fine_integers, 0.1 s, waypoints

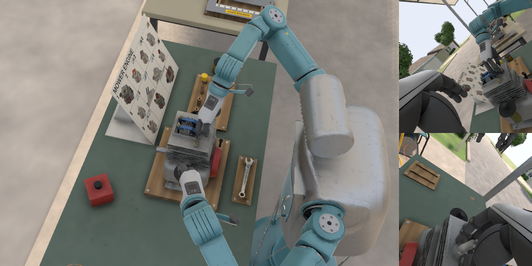R 457 -79 1013, 0 0 -100, 45 89 0, 9, tips 4 35 122, 23 59 124, 3 60 126. L 479 211 1128, 13 -32 -94, -35 87 -34, 82, tips 15 2 125, 21 -96 126, 4 -96 125. Base. Camera 459 779 2169, 1 -59 -81, -99 -14 9
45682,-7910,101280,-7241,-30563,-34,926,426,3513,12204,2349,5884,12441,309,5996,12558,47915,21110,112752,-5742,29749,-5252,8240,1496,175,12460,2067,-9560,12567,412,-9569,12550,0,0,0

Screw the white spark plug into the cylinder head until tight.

45750,-7938,101366,-8168,-30350,-59,0,2924,6308,10908,1961,4179,11740,434,4838,12036,47902,21022,112721,-5703,29794,-5245,8239,1501,219,12484,2074,-9582,12566,406,-9622,12550,22,-31,-2
